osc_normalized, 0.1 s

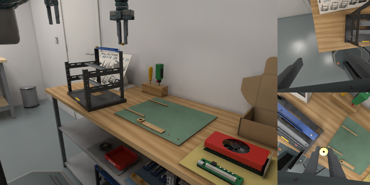R 596 -247 1177, 0 -1 -100, 40 -92 1, 24. L 472 399 1306, 0 0 -100, 0 -100 0, 128. Base. Camera -76 -1057 1219, 67 68 -31, 71 -70 0

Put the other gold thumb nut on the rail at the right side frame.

[0.022, 0.064, -0.026, 0.004, 0.014, 0.043, 1.00, 0.000, 0.003, -0.001, 0.000, 0.000, 0.000, -1.00, 0.000, 0.000, 0.000]
